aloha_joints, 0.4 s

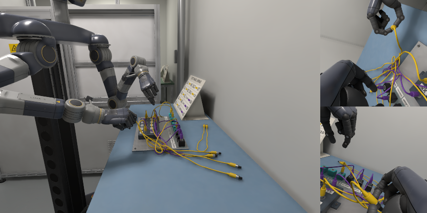R joints 89 64 -131 119 -24 -8 95, 406 -115 124, 29 53 -80, 83 28 48, 2, tips 17 34 106, 19 56 108, 7 45 63, -10 43 56, -22 42 51. L joints -10 23 -4 118 22 -98 -57, 454 55 196, 43 12 -90, -27 96 -1, 12, tips 15 -27 125, 15 -66 126, 7 -44 74, -10 -41 66, -21 -39 59. Torso joints 669. Base. Camera 715 -768 405, -25 93 -26, 97 26 -1
[-0.175, 0.395, -0.077, 2.054, 0.382, -1.718, -0.989, 0.13, 0.015, -0.027, 0.125, 0.015, -0.066, 0.126, 0.007, -0.044, 0.074, -0.010, -0.041, 0.066, -0.021, -0.039, 0.059, 1.558, 1.121, -2.285, 2.070, -0.422, -0.134, 1.654, 0.02, 0.017, 0.034, 0.106, 0.019, 0.056, 0.108, 0.007, 0.045, 0.063, -0.010, 0.043, 0.056, -0.022, 0.042, 0.051, 0.669, 0.000, 0.000, 0.000]

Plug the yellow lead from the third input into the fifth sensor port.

[-0.221, 0.431, -0.091, 2.028, 0.461, -1.648, -1.210, 0.13, 0.015, -0.027, 0.124, 0.015, -0.066, 0.126, 0.007, -0.044, 0.074, -0.010, -0.041, 0.066, -0.021, -0.039, 0.059, 1.289, 0.880, -1.947, 1.552, -0.362, 0.660, 1.722, 0.00, 0.019, 0.045, 0.099, 0.021, 0.043, 0.099, 0.007, 0.045, 0.063, -0.010, 0.043, 0.056, -0.022, 0.042, 0.051, 0.669, 0.000, 0.000, 0.000]
